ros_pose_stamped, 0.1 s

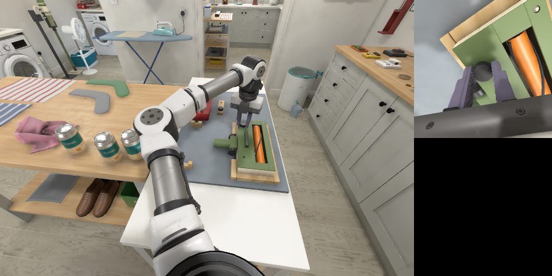R 825 -72 77, 0 0 -100, -32 -95 0, 25. Base. Camera 252 10 515, 73 9 -68, 12 -99 0
pose: {position: {x: 0.8250, y: -0.0717, z: 0.0767}, orientation: {x: 0.986, y: -0.164, z: 0.000, w: 0.002}}
gripper: {position: 0.0253}
base: {forward: 0.0000, left: 0.0000, turn_left: 0.000}

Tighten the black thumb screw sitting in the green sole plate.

pose: {position: {x: 0.8251, y: -0.0720, z: 0.0768}, orientation: {x: 0.910, y: -0.414, z: -0.001, w: 0.002}}
gripper: {position: 0.0002}
